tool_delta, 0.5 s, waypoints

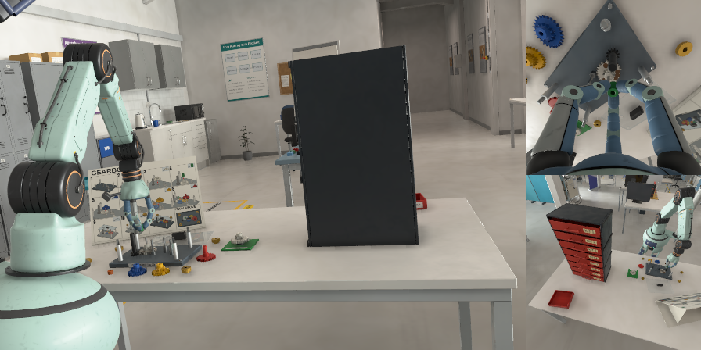R -439 364 1516, 1 100 0, -5 0 100, 10, tips 0 -13 147, 11 7 146, -11 7 146. Base. Camera 472, -2 16 99, 99 12 0

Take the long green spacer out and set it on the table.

R599525499499501500490t500509496i492495496m508494496 B500500500
